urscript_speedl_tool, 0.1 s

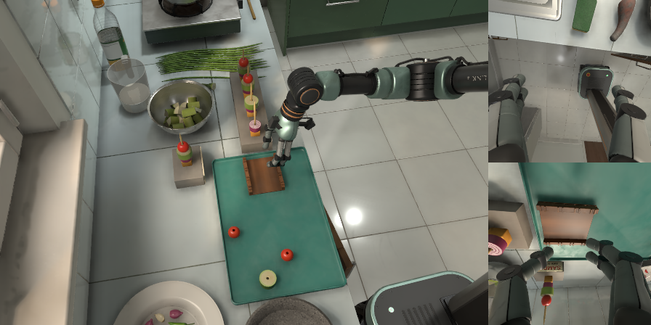R 47 903 648, -33 93 -15, 29 -5 -95, 49, tips 0 -34 145, 12 32 146, -12 33 147. L 362 735 -130, 0 100 0, -23 0 97, 126, tips 0 75 145, 12 -74 147, -12 -74 147. Base. Camera 1014, -2 82 57, 100 3 0

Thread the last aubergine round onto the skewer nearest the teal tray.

speedl(in_tool([-0.075, 0.221, 0.062, -0.09, 0.03, -0.24]), a=5) # right
rq_move(154) # right
set_thumb([0.000, 0.000, 0.000]) # right
set_index([0.000, 0.000, 0.000]) # right
set_middle([0.000, 0.000, 0.000]) # right
speedl(in_tool([0.003, -0.003, 0.002, 0.00, 0.00, 0.00]), a=5) # left
rq_move(0) # left
set_thumb([0.000, 0.000, 0.000]) # left
set_index([0.000, 0.000, 0.000]) # left
set_middle([0.000, 0.000, 0.000]) # left
set_base([0.000, 0.000, 0.00])
